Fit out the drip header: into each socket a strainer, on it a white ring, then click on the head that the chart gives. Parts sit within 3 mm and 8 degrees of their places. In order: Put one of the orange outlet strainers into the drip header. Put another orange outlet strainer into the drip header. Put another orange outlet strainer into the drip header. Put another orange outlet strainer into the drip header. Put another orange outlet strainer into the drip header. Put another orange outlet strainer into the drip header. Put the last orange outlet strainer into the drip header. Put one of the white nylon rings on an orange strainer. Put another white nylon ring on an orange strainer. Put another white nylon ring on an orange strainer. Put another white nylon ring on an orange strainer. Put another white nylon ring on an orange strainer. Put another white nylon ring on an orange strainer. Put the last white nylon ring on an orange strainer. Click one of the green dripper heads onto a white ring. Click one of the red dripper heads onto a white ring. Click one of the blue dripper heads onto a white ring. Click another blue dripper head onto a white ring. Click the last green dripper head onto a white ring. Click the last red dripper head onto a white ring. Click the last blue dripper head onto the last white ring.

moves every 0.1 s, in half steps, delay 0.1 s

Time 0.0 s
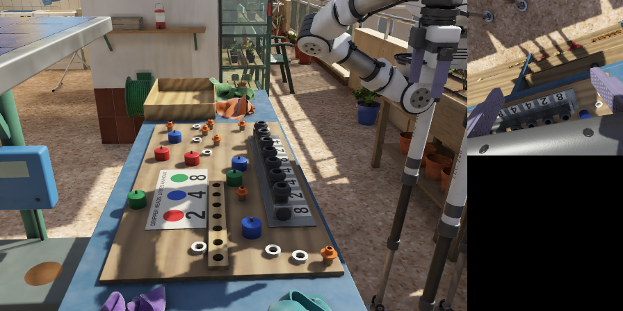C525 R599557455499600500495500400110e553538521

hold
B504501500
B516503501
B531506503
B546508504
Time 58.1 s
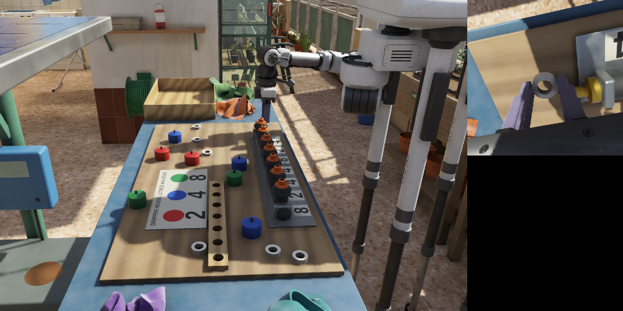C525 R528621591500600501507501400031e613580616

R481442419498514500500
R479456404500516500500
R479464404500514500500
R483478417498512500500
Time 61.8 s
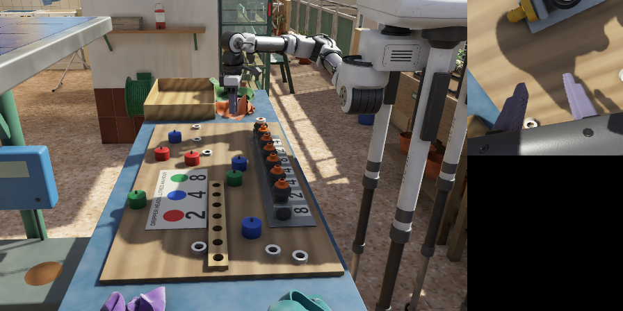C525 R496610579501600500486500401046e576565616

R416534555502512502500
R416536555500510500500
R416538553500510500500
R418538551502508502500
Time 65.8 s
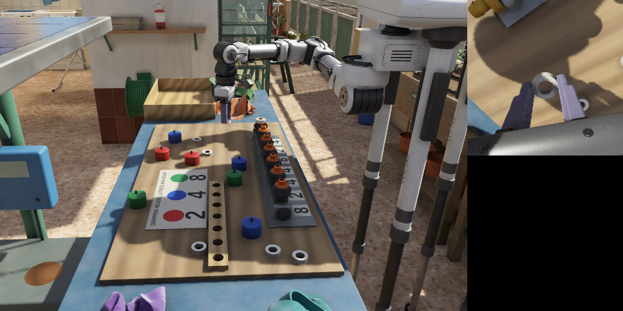C525 R494617572500600502473501404031e571566615

R581466425
R582468423496500499500e523472497
R579470426
R570480435
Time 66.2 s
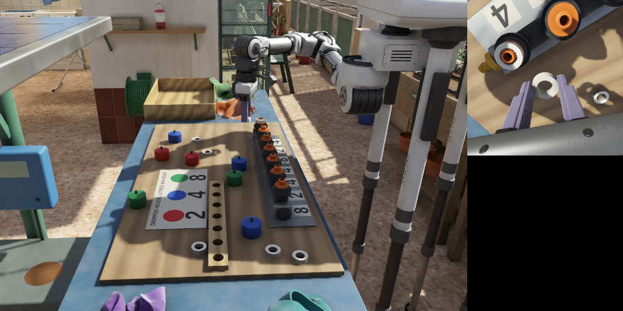C525 R511610556500600501474501404031e577561615

R556492449
R532500470
hold
hold
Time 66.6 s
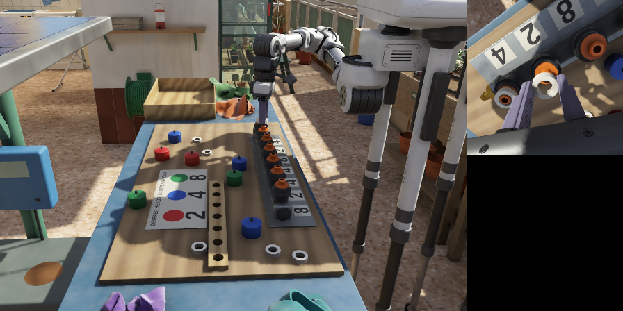C525 R523608545500600501473501404031e579558615

hold
hold
R498508500
R498516498
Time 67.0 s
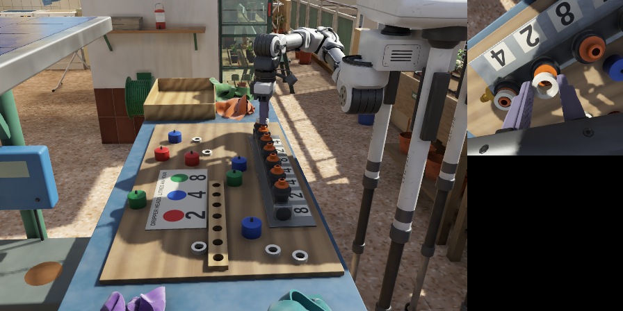C525 R523608545500600500473500404031e579558615

R498522498
R500522500
R500520500
R500516500
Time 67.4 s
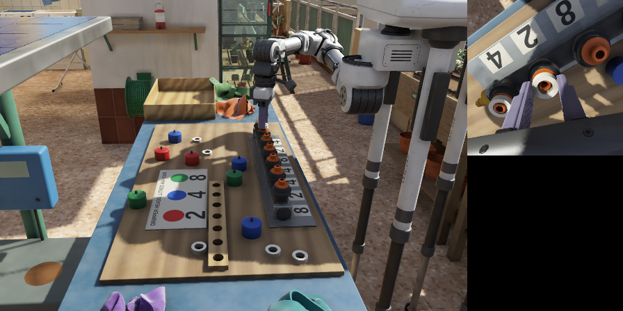C525 R522612545500600500473500404031e578559615

R500508500
hold
R500502500
hold
R500502500500500500515
hold
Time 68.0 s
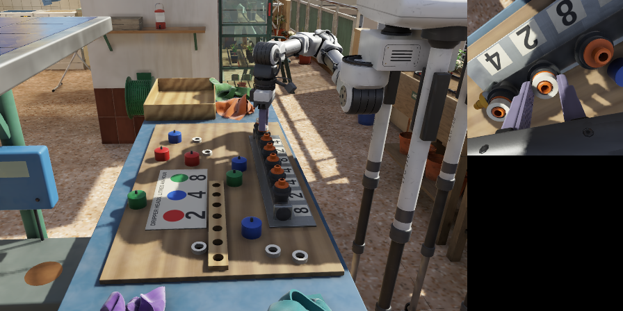C525 R522613545500600500473500404031e578560615

hold
hold
hold
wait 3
R479492509
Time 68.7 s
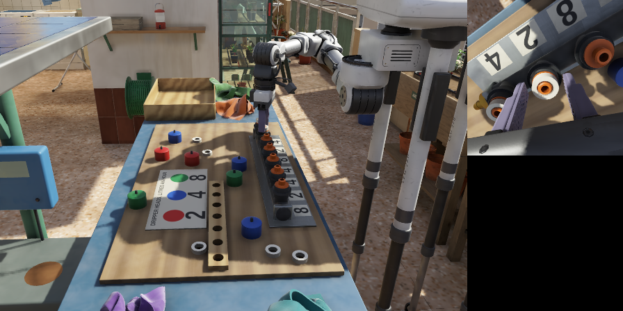C525 R522614545500600500473500404046e578560615

R453488520
R425498530
R406512537
R395522542e447508488
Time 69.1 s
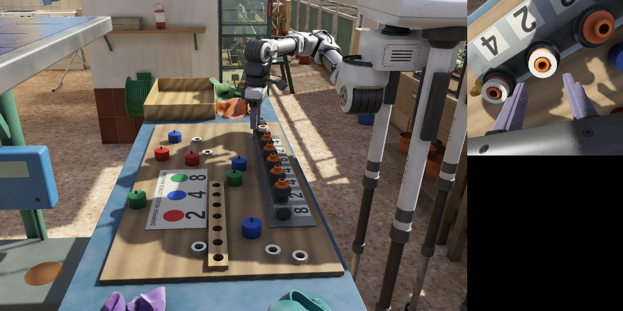C525 R514612549500600500473500404046e574561615

R393524543502500500500
R393524543
R393524543
R393526543
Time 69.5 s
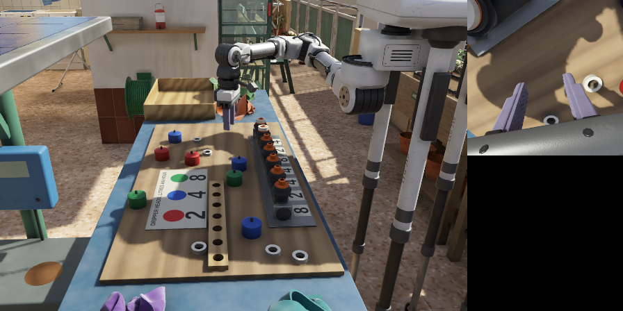C525 R492617557501600500473500404046e562563612

R395528542
R412530536
R434530527
R464520515
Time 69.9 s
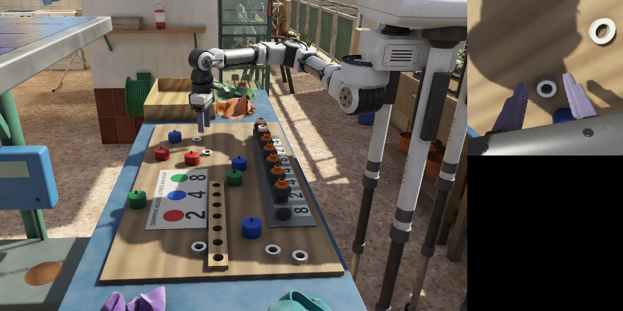C525 R472622566501600500473500404046e550567608

R485508506
hold
hold
R498518500
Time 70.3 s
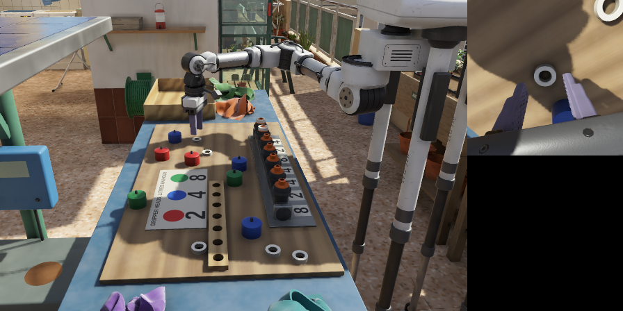C525 R467625568500600500473500404046e547569607

R498536500
R498538500
R500528500
R500518500
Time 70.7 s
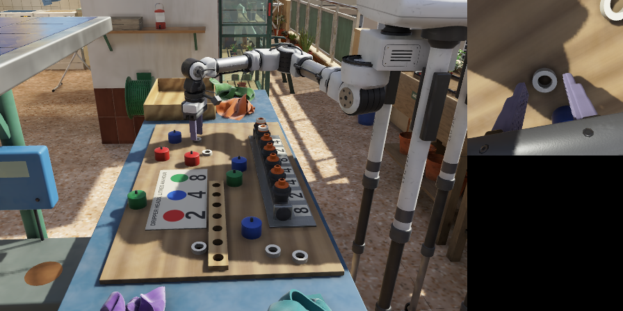C525 R466630568500600500473500404046e547572607

R500512500
R500506500
hold
hold
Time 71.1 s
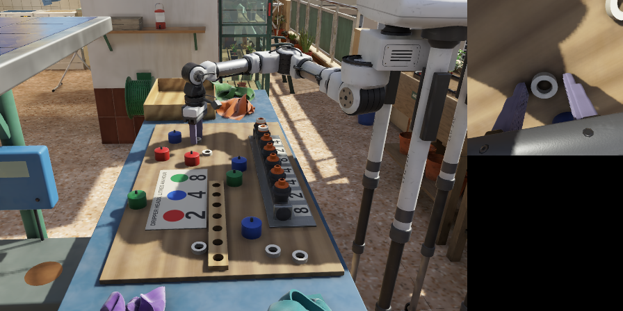C525 R466633568500600500473500404046e547573607

R500500502500500500482
hold
hold
hold
hold
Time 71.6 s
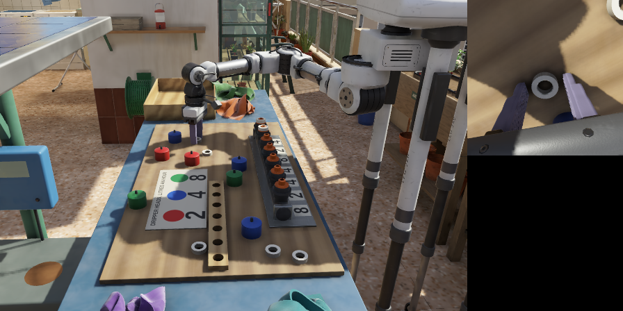C525 R466633568500600500473500404045e547573607

hold
hold
R500500500500500500495
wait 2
R514478490500500500504
R532458476
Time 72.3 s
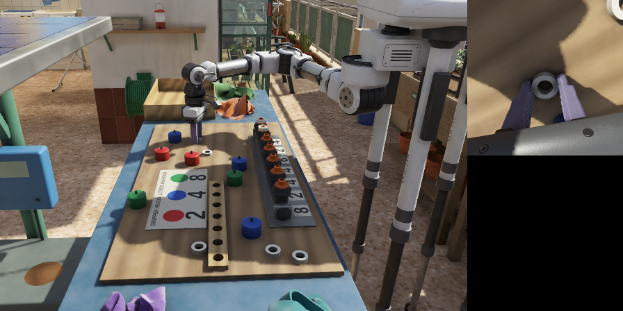C525 R467633568500600500473500404031e547573607

R558450458
R581456443
R592460436
R592460434
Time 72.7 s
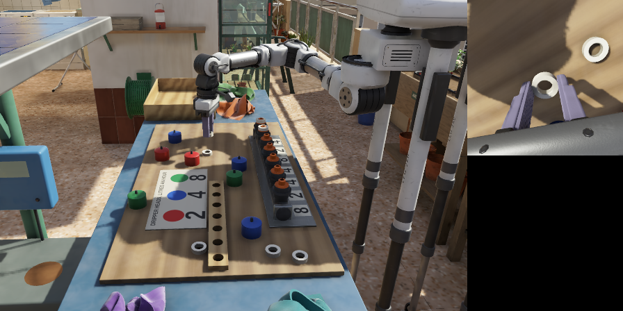C525 R480623559499600501473501404031e552568609

R592460434
R592462434
R594462436
R594460435
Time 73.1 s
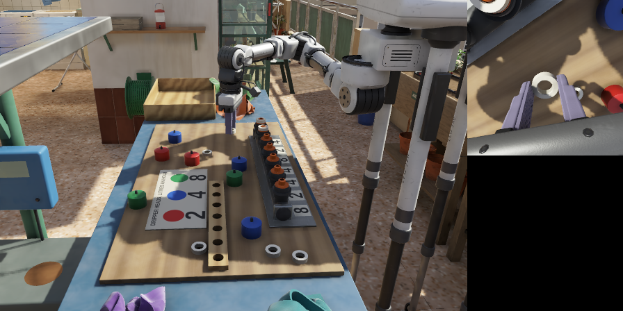C525 R499616545500600501473501404031e559562610

R592460434
R590464436
R579478444
R563490454
